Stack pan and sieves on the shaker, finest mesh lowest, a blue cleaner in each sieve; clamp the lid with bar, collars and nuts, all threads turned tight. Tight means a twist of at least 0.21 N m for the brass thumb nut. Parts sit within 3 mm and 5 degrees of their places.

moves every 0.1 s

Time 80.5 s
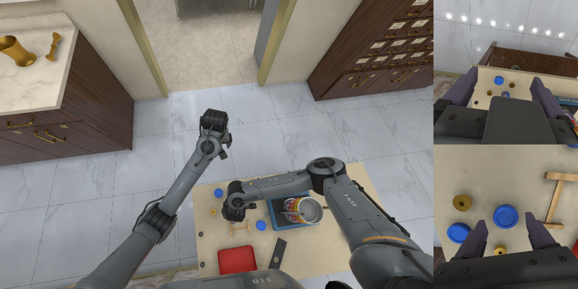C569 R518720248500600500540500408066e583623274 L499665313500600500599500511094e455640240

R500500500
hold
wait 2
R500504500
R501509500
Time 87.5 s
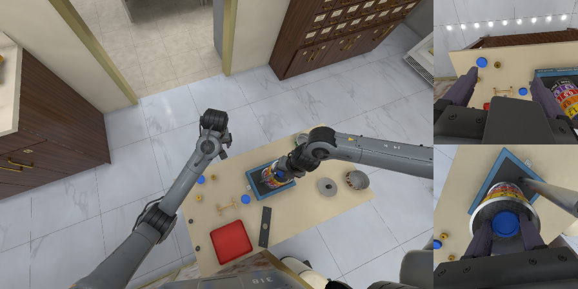C569 R572682287501600500592499460046e632577264 L499665312500600500599500511094e455640240

hold
R499499500500500500510
hold
hold
hold
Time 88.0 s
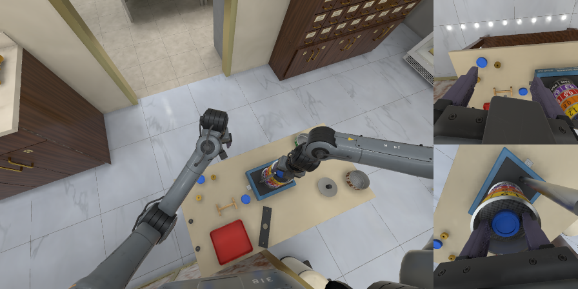C569 R572681287501600500592499460056e632577264 L499665312500600500599500511094e455640240

hold
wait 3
R500495500
R500488500
R501481501
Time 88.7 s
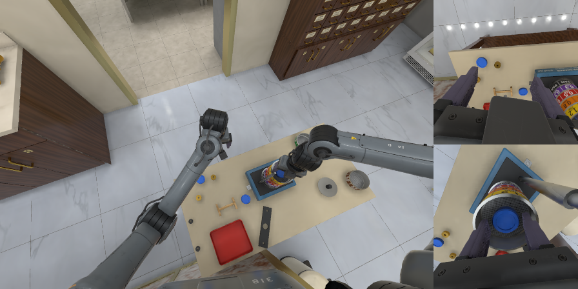C569 R572678287501600500592499460056e632576264 L499665312500600500599500511094e455640240

R500478503500500500463
R498479510500497500500
R497482520500493500500
R499488530500489500500
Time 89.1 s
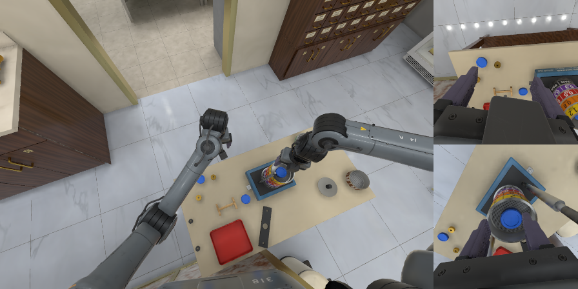C569 R571669293500600500594500467050e632572264 L499665312500600500599500511094e455640240

R503496535500485500500
R510506537500483500500
R518515536500481500500
R527525534500479500500
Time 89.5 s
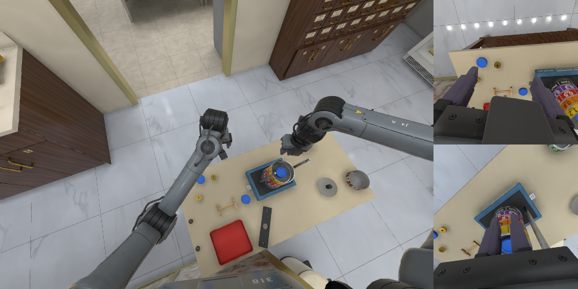C569 R577673310500600500600500494019e629572269 L499665312500600500599500511094e455640240

R534533532500479500500e494506506
R538538528500480500500
R540539524501481500500
R542541520501482500500
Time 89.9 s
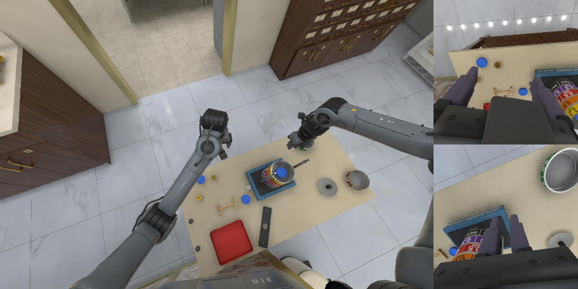C569 R594690322500600499597500524019e626577271 L499665312500600500599500511094e455640240

R543541518501483500500
R542540519501483500500
R541538519500482500500
R535533517500483500500
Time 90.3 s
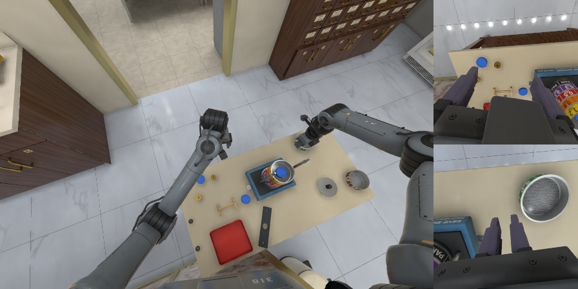C569 R612707330500600499587500549019e619585275 L499665312500600500599500511094e455640240

R527527514501486500500
R517521508501491500500
R509514504500496500500
R503507502
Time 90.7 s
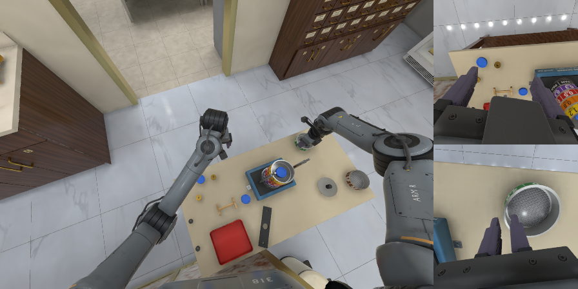C569 R619715334500600499581501559019e611594279 L499665312500600500599500511094e455640240

R501502501501499499500
hold
R501500499500500500500
hold
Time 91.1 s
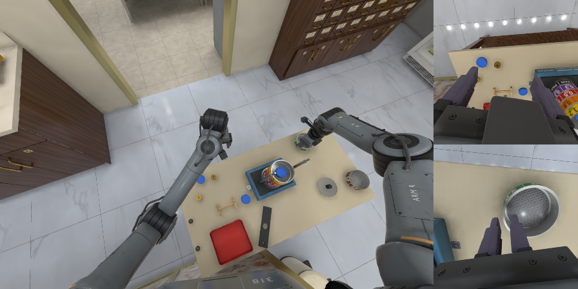C569 R619715334500600500580500560019e611594279 L499665312500600500599500511094e455640240

R499500500
hold
hold
R500506500
R499513499
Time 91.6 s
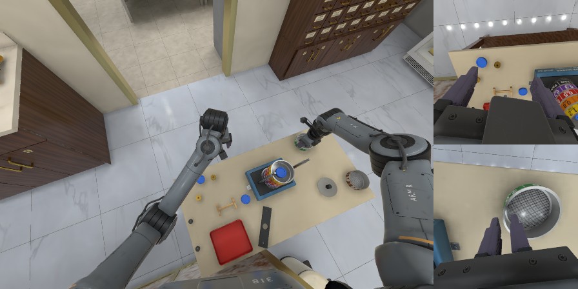C569 R619717334500600500580500560019e610595279 L499665312500600500599500511094e455640240

R498517499
R499518500500500500481
R500514500
R501508500
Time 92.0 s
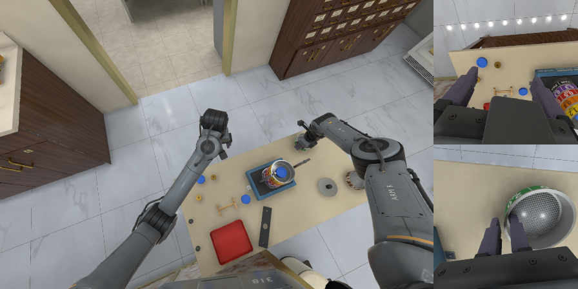C569 R619724333500600500580500560013e604602279 L499665312500600500599500511094e455640240

R501503500
hold
hold
R500495500
